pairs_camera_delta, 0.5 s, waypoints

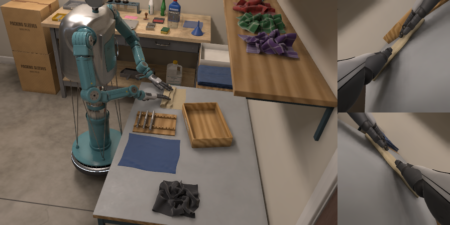R -89 -44 2048, 27 72 64, 93 -37 2, 29, tips 56 104 75, 27 143 97, 4 153 102. L -65 -146 2189, 24 87 44, -84 -4 54, 30, tips 55 -104 74, 27 -144 97, 4 -153 102. Base. Camera 1960, 6 -80 -59

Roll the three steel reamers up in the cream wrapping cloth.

R: position x=-5 y=-10 z=-7 thumb thumb_x=+0 thumb_y=+0 thumb_z=+0 index index_x=+0 index_y=+0 index_z=+0 middle middle_x=+0 middle_y=+0 middle_z=+1 | L: position x=-5 y=-10 z=-6 grip=+1 thumb thumb_x=+0 thumb_y=+0 thumb_z=+0 index index_x=+0 index_y=+1 index_z=+0 middle middle_x=+0 middle_y=-1 middle_z=-1 | base forward=+0 left=+0 turn_left=+0.0
